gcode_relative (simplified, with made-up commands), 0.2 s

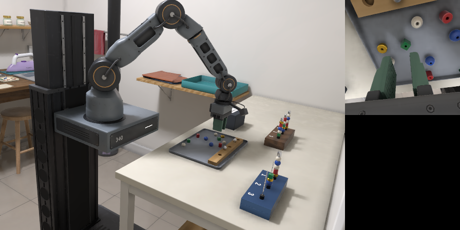R 402 313 60, -1 -1 -100, -1 -100 1, 24. Base. Camera 829 -760 477, -50 81 -32, 84 54 8

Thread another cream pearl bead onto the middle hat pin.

G91 G1 X-17.4 Y17.0 Z-13.7
